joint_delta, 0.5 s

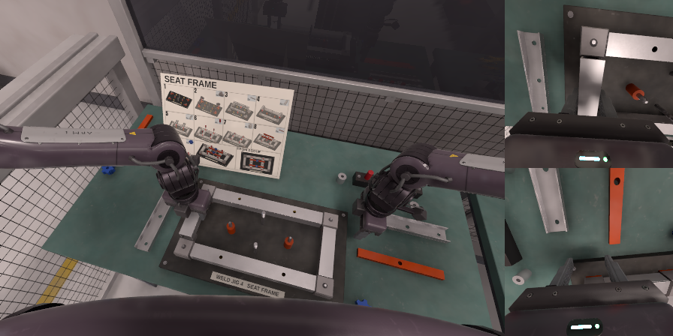R joints 85 58 -121 104 -56 -11 56, 400 -290 42, 0 0 -100, -97 22 0, 60. L joints 82 43 -113 106 -63 -14 -41, 404 179 60, 0 0 -100, -21 -98 0, 35. Torso joints 883. Base. Head 3 56. Camera 128 3 712, 56 3 -83, 4 -100 0

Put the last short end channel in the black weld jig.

L486494495485514494490465 B500500500
